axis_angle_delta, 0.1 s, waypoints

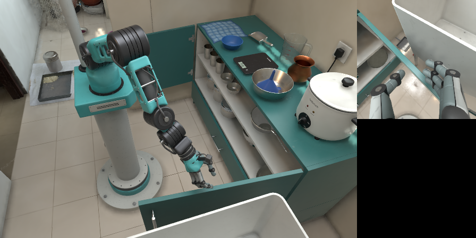R 316 -588 307, 46 -50 -73, -73 -68 0, 34, tips 0 -30 122, 19 24 124, 0 19 123, -19 23 123. Camera 92 -972 1093, 19 65 -73, 96 -29 -1

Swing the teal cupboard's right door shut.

position: -2.7 -3.0 -1.5; rotation: -0.18 -0.46 0.87 1.7; gripper: 2.5; thumb: 0.0 0.5 0.0; index: 0.0 -0.6 0.0; middle: 0.0 -0.5 0.0; ring: 0.0 -0.5 0.0
